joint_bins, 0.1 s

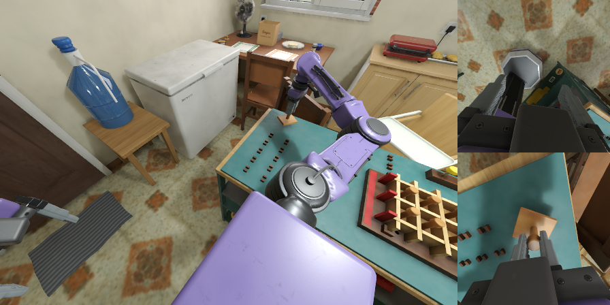R joints 99 113 93 79 -52 -124 15, 238 -739 101, 0 0 -100, -11 -99 0, 22. L joints 159 33 52 116 -9 -95 115, 370 110 250, 0 0 -100, 48 -88 0, 94. Torso joints 670. Base. Head -52 52. Camera 96 -61 559, 38 -49 -78, -79 -61 0

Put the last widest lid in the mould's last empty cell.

121 131 137 142 139 121 144 0 128 128 128 128 128 128 128 255 128 128 128 128 128 128
